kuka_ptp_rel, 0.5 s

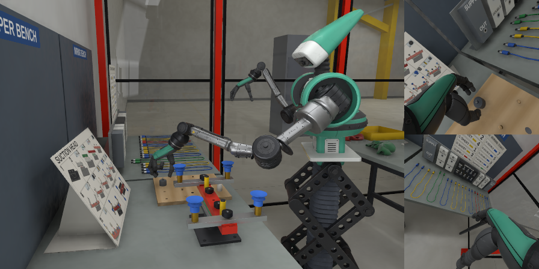R joints 18 55 38 114 64 -111 0, 377 -481 304, 0 0 -100, 100 0 0, 96, tips 15 -12 123, 21 106 124, 4 106 125, -13 107 122, -28 104 102. L joints 50 24 -35 72 25 -69 27, 654 211 49, 0 0 -100, -100 -6 0, 42, tips 15 -18 124, 24 -76 126, 6 -75 126, -10 -40 66, -21 -39 59. Torso joints 309. Base. Camera 279 1348 463, 18 -96 -20, -98 -18 1

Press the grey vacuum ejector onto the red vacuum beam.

L: PTP_REL {A1 -1.92, A2 -0.70, A3 -0.65, A4 -2.48, A5 -1.55, A6 4.02, A7 0.17}
